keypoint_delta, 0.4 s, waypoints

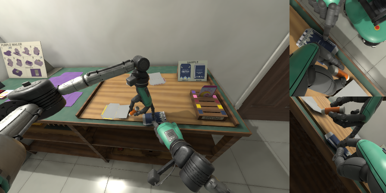R 44 441 227, -2 91 41, -35 -39 85, 0, tips 33 78 94, 29 110 121, 6 40 64, -10 37 58, -22 38 54. L -77 377 317, -63 77 -3, -74 -59 33, 12, tips 16 -32 124, 21 -59 127, 4 -58 126, -19 -139 103, -20 -37 55. Base. Head 18 29. Camera 1204, -5 67 74, 100 7 0

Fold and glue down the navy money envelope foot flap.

R500505510500500499500501499t500500500i500501500m500500500r500500501l500500500 L502507500504502495485489503t501489497i499508497m500505498r498499499l500501501 B500500500
